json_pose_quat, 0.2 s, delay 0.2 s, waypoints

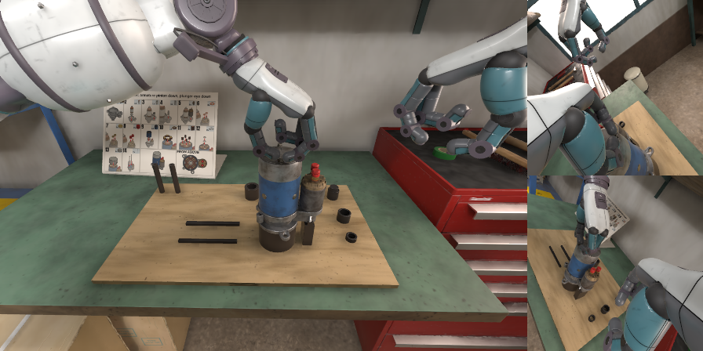R 569 -240 298, 0 0 -100, 85 53 0, 12, tips 24 36 134, 26 81 136, 9 54 93. L 632 -22 243, 2 0 -100, 6 100 0, 0, tips 24 -46 133, 27 -70 136, 9 -54 83. Base. Camera 256 2 438, 86 2 -52, 2 -100 0
{"right": {"position": [0.569, -0.240, 0.298], "rotation": [0.001, 0.483, 0.876, 0.001], "gripper": 0.012, "thumb": [0.024, 0.036, 0.134], "index": [0.026, 0.081, 0.136], "middle": [0.009, 0.054, 0.093]}, "left": {"position": [0.632, -0.022, 0.243], "rotation": [0.008, 0.032, 0.999, 0.001], "gripper": 0.000, "thumb": [0.024, -0.046, 0.133], "index": [0.027, -0.070, 0.136], "middle": [0.009, -0.054, 0.083]}, "base": [0.000, 0.000, 0.000]}

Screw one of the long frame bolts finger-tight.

{"right": {"rotation": [0.000, 0.481, 0.877, 0.000], "gripper": 0.013, "thumb": [0.024, 0.035, 0.133]}, "left": {"position": [0.631, -0.023, 0.241], "rotation": [0.003, 0.300, 0.954, 0.001], "thumb": [0.025, -0.051, 0.130], "index": [0.028, -0.063, 0.132], "middle": [0.009, -0.054, 0.079]}}
